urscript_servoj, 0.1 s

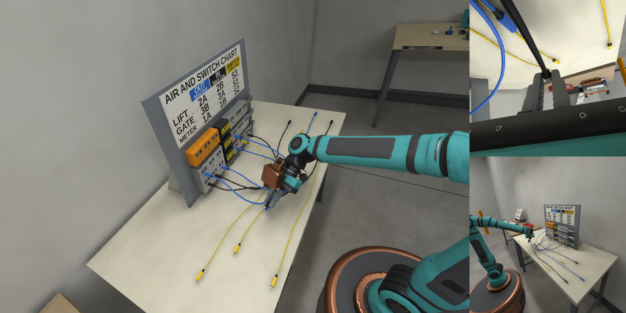R joints 28 -12 126 52 71 -106, 541 -68 97, 41 63 -66, -84 55 1, 14. Camera 409 413 756, 34 -68 -65, -93 -34 -13
servoj([0.4929, -0.2058, 2.2028, 0.9156, 1.2373, -1.8468])
rq_move(224)

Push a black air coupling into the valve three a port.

servoj([0.4931, -0.2065, 2.1635, 0.9446, 1.0438, -1.6448])
rq_move(255)
